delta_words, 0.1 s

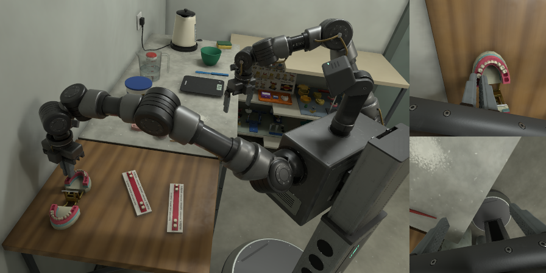R 201 653 1061, 0 100 0, 82 0 58, 110. L -359 717 682, 0 100 0, 93 0 -37, 7. Base. Camera 774, 6 61 79, 99 -10 0

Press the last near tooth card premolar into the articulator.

R right 0 L right 1 down 5 away 1 ccw 4 close 2 B500500500
